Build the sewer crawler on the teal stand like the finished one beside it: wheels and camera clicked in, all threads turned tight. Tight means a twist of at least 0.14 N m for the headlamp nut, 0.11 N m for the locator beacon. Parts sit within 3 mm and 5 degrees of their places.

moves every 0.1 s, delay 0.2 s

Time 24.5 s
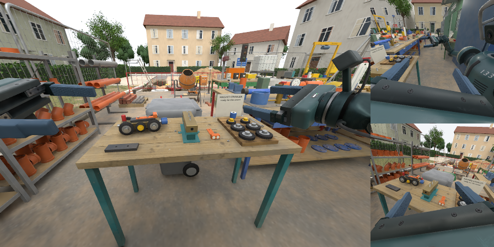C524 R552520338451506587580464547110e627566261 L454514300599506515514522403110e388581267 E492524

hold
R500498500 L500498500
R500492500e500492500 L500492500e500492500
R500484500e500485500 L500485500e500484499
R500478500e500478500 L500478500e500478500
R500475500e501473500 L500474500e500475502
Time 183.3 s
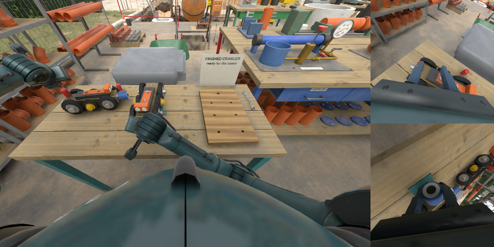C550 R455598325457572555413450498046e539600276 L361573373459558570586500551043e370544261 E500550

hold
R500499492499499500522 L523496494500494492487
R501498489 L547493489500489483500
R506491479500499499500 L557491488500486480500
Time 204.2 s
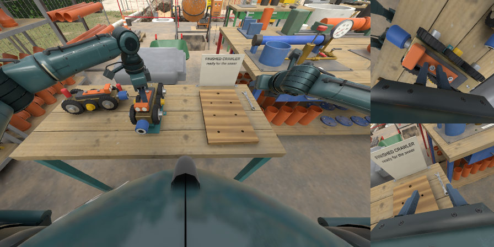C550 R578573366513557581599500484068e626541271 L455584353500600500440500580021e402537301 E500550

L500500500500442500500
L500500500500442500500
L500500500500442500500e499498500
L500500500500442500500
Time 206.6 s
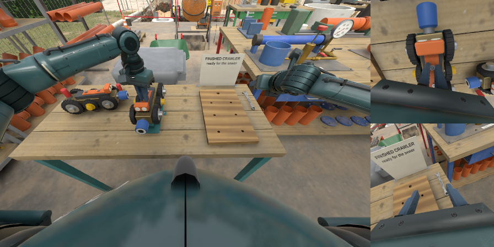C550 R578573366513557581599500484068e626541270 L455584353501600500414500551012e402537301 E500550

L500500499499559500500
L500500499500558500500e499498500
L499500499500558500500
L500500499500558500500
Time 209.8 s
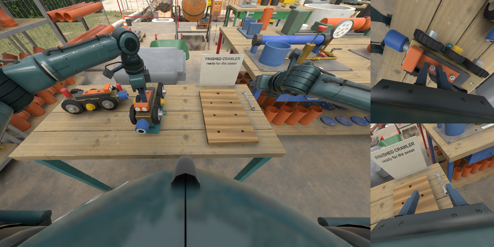C550 R578573366513557581599500484068e626541271 L455585353500600500449500586021e402537301 E500550

L500500500500442500500
L500500500500442500500e499498500
L500500500500442500500
L500500500500442500500
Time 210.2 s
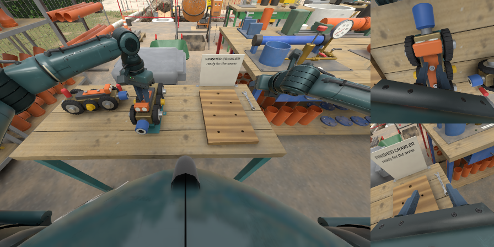C550 R578573366513557581599500484068e626541271 L455585353500600500400500506021e402537301 E500550

L500500500500442500500
L500500500500442500500
L500500500500442500500e501499501
L500500500500442500500
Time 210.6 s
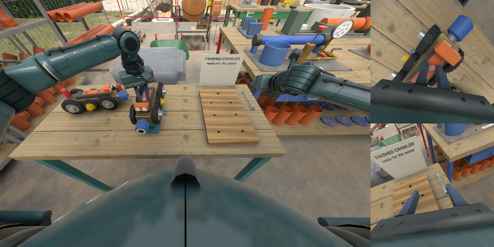C550 R578573366513557581599500484068e626541271 L455584353500600500424500435021e402538301 E500550

L500500500501446500479
L500501500500466500500
L500500500500488500500
hold
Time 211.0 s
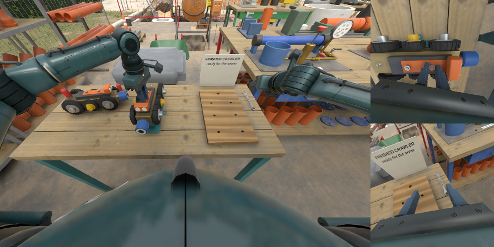C550 R578573366513557581599500484068e626541271 L455585353500600500486500401012e402538301 E500550

L500499499500504500500
L500500499500524500500e499495500
L500500499500546500500
L500500499500557500500
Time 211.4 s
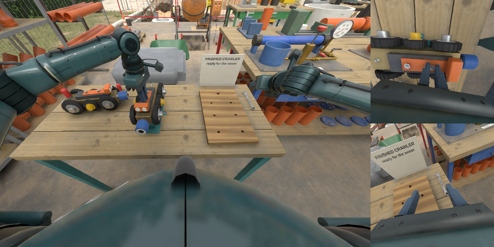C550 R578573366513557581599500484068e626541270 L455585353500600500473500404012e402537301 E500550

L500500499500559500500
L500500499500559500500
L500500499500559500500e499497500
L500500499499559500500
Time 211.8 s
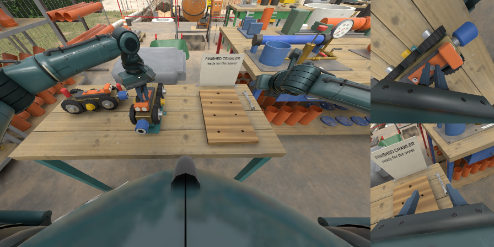C550 R578573366513557581599500484068e626541270 L455585353500600500410500457012e402538301 E500550

L500500499499558500500
L500500499500558500500
L500500499500559500500
L500500499500559500500e499496500
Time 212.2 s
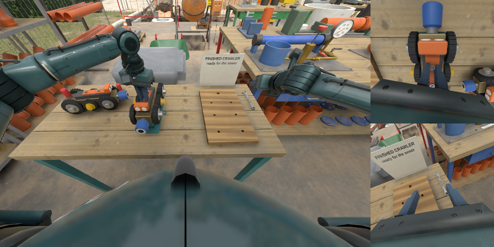C550 R578573366513557581599500484068e626541270 L455585353501600500409500541012e402537301 E500550

L500500499500558501500
L499500499500558501500
L499500499500559500500
L499500499499559500500
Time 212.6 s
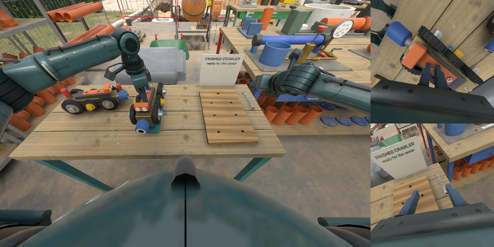C550 R578573366513557581599500484068e626541270 L455585353500600500473500596012e402537301 E500550

L499500499500558501500e501499501
L499500499500558500500
L499500500499558500500
L499500500499558500500e499497500
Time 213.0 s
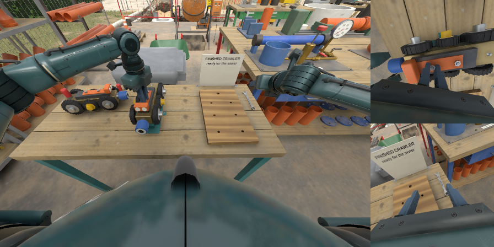C550 R578573366513557581599500484068e626541270 L455585353500600500557500582012e402537301 E500550

L500500500500558500500
L500500500500558500500
L500500500500558500500
L500500500500558500500e499498500
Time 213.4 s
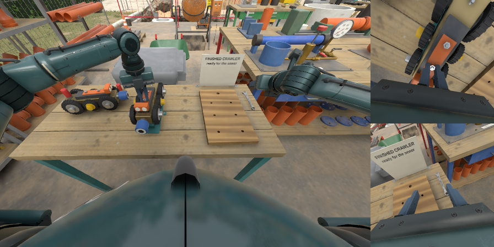C550 R578573366513557581599500484068e626541271 L455585353500600500600500510012e402537301 E500550

L500500500500554500510
L500500500500534500509
L500500500500512500500
L500500500500502500500
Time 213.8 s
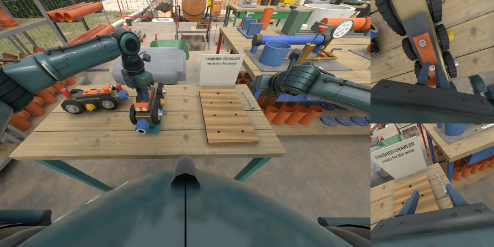C550 R578573366513557581599500484068e626541271 L455585353500600500581500441021e402537301 E500550

hold
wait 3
L499500500
hold
hold
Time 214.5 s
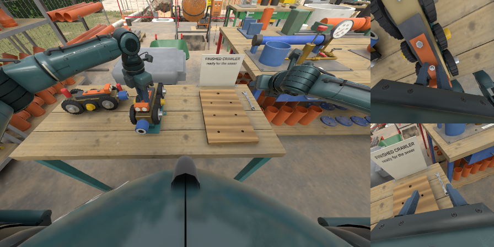C550 R578573366513557581599500484068e626541271 L455585353500600500580500440021e402537301 E500550

hold
L500500500500476500500
L500500500500451500500
L500501500500443500500e499498500
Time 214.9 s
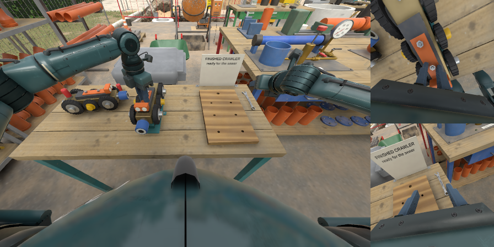C550 R578573366513557581599500484068e626541271 L455585353500600500592500461021e402537301 E500550

L501500500500442500500
L500500500500442500500
L500500500500442500500
L500500500500442500500e499498500
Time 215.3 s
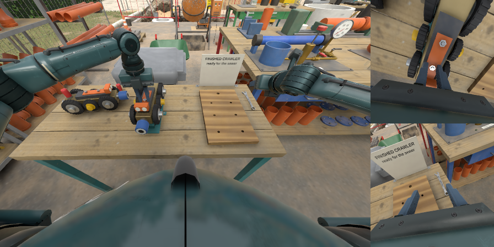C550 R578573366513557581599500484068e626541271 L455585353500600500589500545021e402537301 E500550

L500500500500442501500
L500500500500442501500
L500500500500442500500
L500500500500442500500
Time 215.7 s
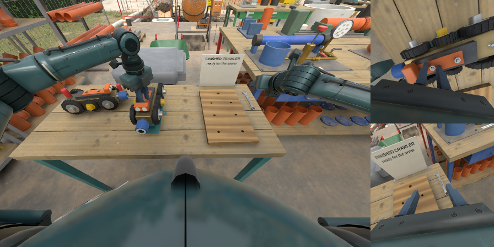C550 R578573366513557581599500484068e626541271 L455585353500600500522500597021e402537301 E500550

L500500500500442500500e499497500
L500500500501442500500
L500500500501442500500
L500500500500442500500
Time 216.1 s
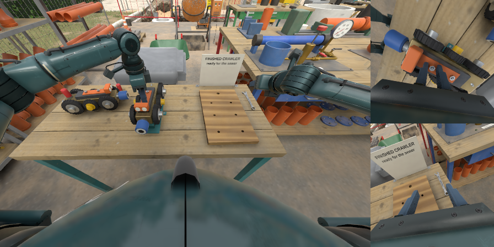C550 R578573366513557581599500484068e626541271 L455585353500600500449500586021e402537301 E500550

L500500500500442500500
L500500500500442500500e501499501
L500500500500442500500
L500500500500442500500
